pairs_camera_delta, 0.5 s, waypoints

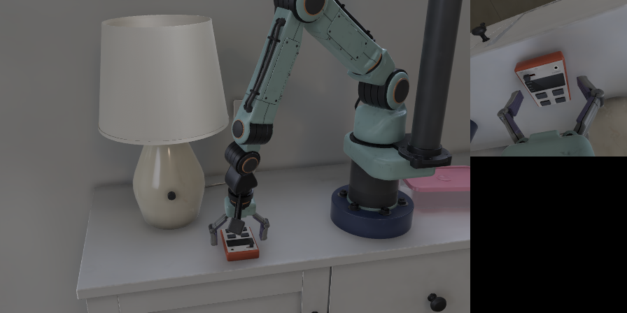R 7 161 940, -3 80 60, -99 8 -15, 84. Camera 522, -2 -93 -38

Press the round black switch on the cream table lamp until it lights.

position x=-51 y=-60 z=-28 rotation rx=+16.6 ry=-3.2 rz=+2.5 grip=-51
